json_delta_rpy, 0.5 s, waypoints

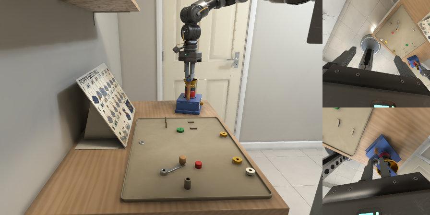R 212 -657 1061, 0 0 -100, 24 -97 0, 20. L 454 -49 1431, 0 0 -100, 0 -100 0, 110. Base. Camera 876 193 1275, -48 -81 -34, -86 51 -1

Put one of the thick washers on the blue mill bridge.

{"right": {"position": {"x": 0.4, "y": 0.0, "z": -3.8}, "rotation": {"roll": -0.1, "pitch": -0.2, "yaw": -0.5}, "grip": 0.32}, "left": {"position": {"x": 0.1, "y": 0.0, "z": -0.1}}, "base": {"forward": -0.2, "left": 0.0, "turn_left": 0.0}}
